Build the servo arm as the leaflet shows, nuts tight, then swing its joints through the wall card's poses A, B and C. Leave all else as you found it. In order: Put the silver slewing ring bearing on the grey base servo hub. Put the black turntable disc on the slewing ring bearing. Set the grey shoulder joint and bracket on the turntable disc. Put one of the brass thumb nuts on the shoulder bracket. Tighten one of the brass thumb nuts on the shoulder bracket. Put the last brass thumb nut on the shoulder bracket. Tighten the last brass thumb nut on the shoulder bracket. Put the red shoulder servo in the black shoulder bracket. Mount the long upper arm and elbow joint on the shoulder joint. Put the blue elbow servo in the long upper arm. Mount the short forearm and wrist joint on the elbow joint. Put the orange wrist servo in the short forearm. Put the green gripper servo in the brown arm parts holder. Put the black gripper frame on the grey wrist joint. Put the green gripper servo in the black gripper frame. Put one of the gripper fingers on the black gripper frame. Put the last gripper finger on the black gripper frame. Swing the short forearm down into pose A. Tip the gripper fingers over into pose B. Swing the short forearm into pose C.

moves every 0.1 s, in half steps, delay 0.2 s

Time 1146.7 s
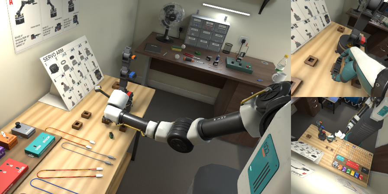C532 R481668468467594509526500597043t515507624i515586625m506544563r490541557l478541551e556622391

R498402524r500502499
R496390524500502500500
R498386518
R498384510
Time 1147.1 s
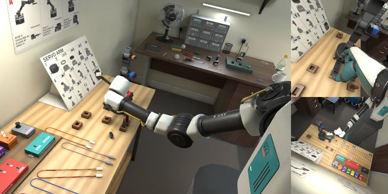C532 R481652472467594509527500596043t515507624i515586625m506545563r490543556l478541551e555619396

R501382502
R504382499500502498500
R508384502
R511384505
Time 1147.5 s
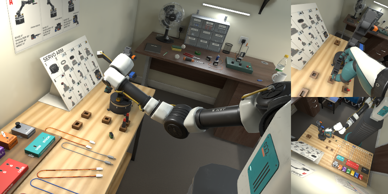C532 R481626474468594510528499596043t515507624i515586625m506545563r490543556l478541551e551612400

R516384512
R520388521
R524390530502502500500
R526394539
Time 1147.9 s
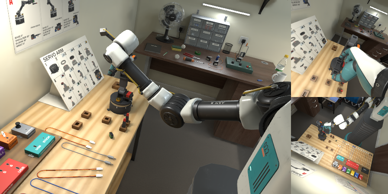C532 R484606477468594510528499596043t515507624i515586625m506545563r490543556l478541551e547603405

R530400548500502500500
R532408557
R531420561
R529436558
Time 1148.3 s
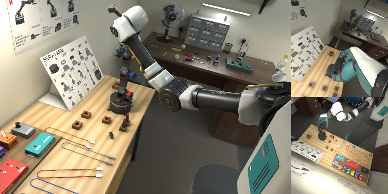C532 R489587486468594510529499596043t515507624i515586625m506545563r490543556l478541551e544590412

R525458549502502500500
R519480540
R514500528
R509518513
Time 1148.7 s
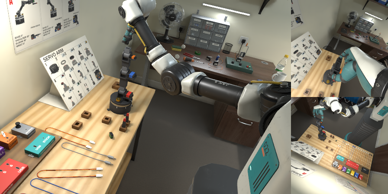C532 R494578498468594511530499595043t515507624i515586625m506545563r490543556l478541551e544580417

R504522501
hold
hold
hold
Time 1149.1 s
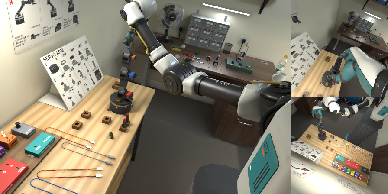C532 R495582500468594511530499595043t515507624i515586625m506545563r490543556l478541551e546582418

R503496497
hold
hold
R503496497
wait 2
R504498499
R504502501500500498500
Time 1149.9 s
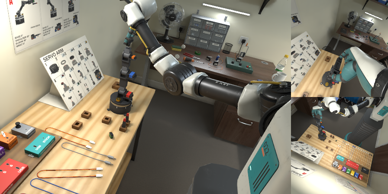C532 R495582499468594511530499595043t515507624i515586625m506545563r490543556l478541551e546582418

R504506501
R502506499
R503508497
R503508497
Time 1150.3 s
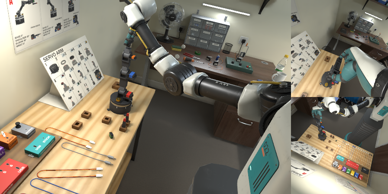C532 R495584500469594511530499595043t515507624i515586625m506545563r490543556l478541551e546583418

R503508497
R503506497
R503508497
R501510496
